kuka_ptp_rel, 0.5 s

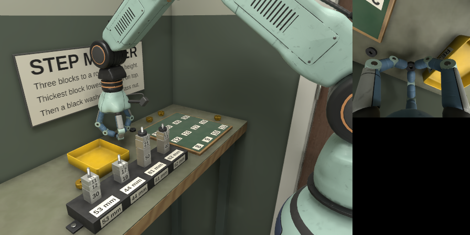R joints -4 37 85 -1 50 -87, 552 37 14, 0 0 -100, -2 100 0, 17, tips 0 -18 132, 15 8 132, -13 7 133. Torso joints 271. Base. Camera 12 482 354, 54 -75 -38, -82 -58 -1

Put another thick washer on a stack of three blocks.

PTP_REL {A1 -7.18, A2 -12.55, A3 12.41, A4 -1.42, A5 0.42, A6 -4.83}
GRIP(2.0)
